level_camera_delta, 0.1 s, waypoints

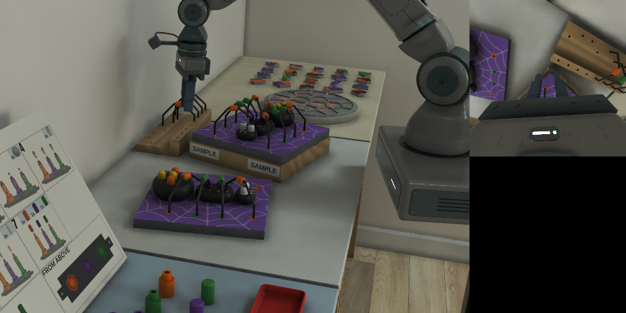R -91 480 1556, -5 100 -2, -27 1 96, 24. Base. Camera 1419, 2 36 93, 100 -5 0

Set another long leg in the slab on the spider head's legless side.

R483498599500535502500 B500500500
